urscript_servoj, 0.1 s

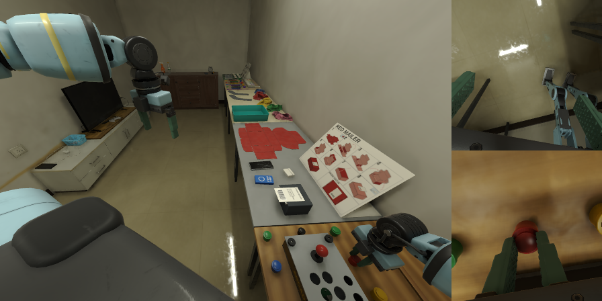R joints 79 41 -85 80 -107 74 98, 514 -278 39, 0 1 -100, -84 -54 -1, 22. L joints -6 125 25 100 122 -85 22, 419 425 413, 0 0 -100, 0 -100 0, 110. Torso joints 489. Base. Camera 128 40 647, 72 37 -59, 45 -89 0
servoj([1.3713, 0.7241, -1.4844, 1.4047, -1.8646, 1.2940, 1.7022]) # right
rq_move(203) # right
servoj([-0.1062, 2.1857, 0.4360, 1.7367, 2.1332, -1.4852, 0.3873]) # left
rq_move(0) # left
set_torso([0.489])
set_base([0.000, 0.000, 0.0000])

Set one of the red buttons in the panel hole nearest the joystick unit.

servoj([1.3977, 0.7444, -1.4733, 1.4528, -1.8542, 1.3315, 1.7226]) # right
rq_move(226) # right
servoj([-0.1011, 2.1835, 0.4352, 1.7388, 2.1325, -1.4871, 0.3879]) # left
set_base([0.000, 0.000, -0.0003])
